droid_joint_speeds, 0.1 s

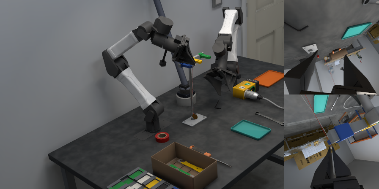R joints 16 -42 98 63 72 8, 235 -191 336, 72 52 -46, -44 86 27, 5. L joints 65 -26 141 17 93 -39, 224 35 108, 36 -66 -66, 87 -1 49, 75. Camera 1436 -1501 1056, -69 58 -43, 68 73 -11

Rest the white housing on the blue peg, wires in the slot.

[0.00, 0.00, 0.00, 0.00, 0.00, 0.00, 0.97, 0.00, 0.00, 0.00, 0.00, 0.00, 0.00, 0.00]
